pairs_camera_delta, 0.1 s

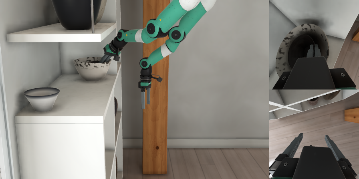R 65 86 1898, 1 97 25, 35 -23 91, 80. L -186 -144 1822, -56 53 63, 81 18 56, 4. Base. Camera 1312, 0 -97 -25

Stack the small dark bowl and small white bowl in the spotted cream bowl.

R: position x=-1 y=+0 z=+0 | L: position x=-1 y=+1 z=-1 rotation rx=+0.0 ry=+0.0 rz=+0.0 grip=+15 | base forward=+0 left=+0 turn_left=+0.0
